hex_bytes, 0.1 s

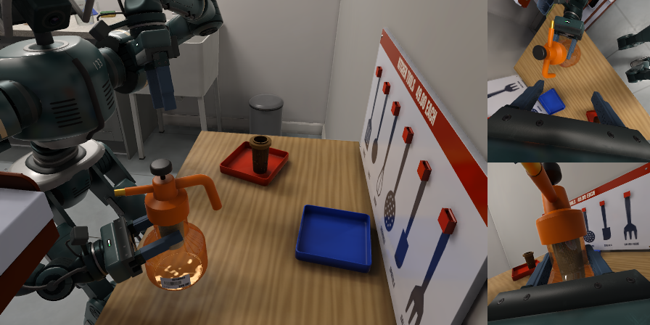R -142 460 488, 89 -22 39, 40 -1 -92, 61. L -152 269 613, 14 94 -32, -41 35 84, 91. Base. Camera 604, -1 55 84, 100 1 0

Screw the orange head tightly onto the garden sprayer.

7F981E7F0800800800AD87FD8807A28CF7FE7FE2BD800800800
